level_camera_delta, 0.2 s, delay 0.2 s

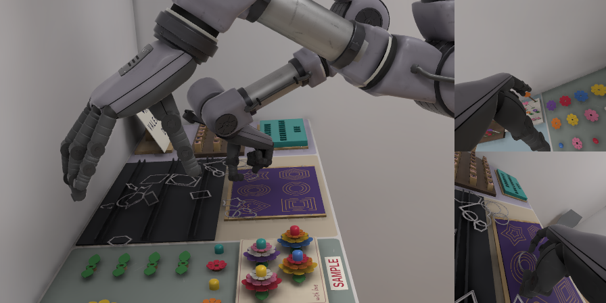R 17 470 1312, 1 100 2, 74 -2 67, 22, tips 15 21 109, 23 71 110, 5 45 65, -12 42 58, -27 38 52. L -109 217 640, 0 100 0, 97 0 22, 96, tips 15 12 123, 26 -105 124, 5 -106 125, -16 -106 122, -40 -102 103. Base. Camera 500, -2 30 95, 100 7 0

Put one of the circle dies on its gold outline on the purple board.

R511509497499504499485t501505499i500495499m500500500r500499500l500500500 L500500500 B500500500
